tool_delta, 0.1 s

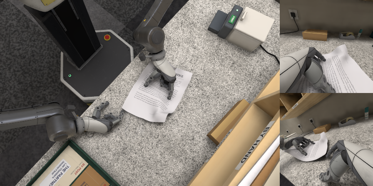R -111 934 153, 42 57 70, 84 4 -54, 37, tips 13 14 134, 16 87 136, 7 47 80, -11 43 71. L 71 937 227, -30 79 -54, -89 -3 45, 65, tips 9 5 134, 17 -105 136, 7 -47 80, -11 -43 72. Camera 953, -1 97 23, 100 1 0

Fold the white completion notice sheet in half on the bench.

R506497512500500500501t500500500i500500500m500500501r500499500 L498500502501500500498t501498500i500502500m500500500r500500500
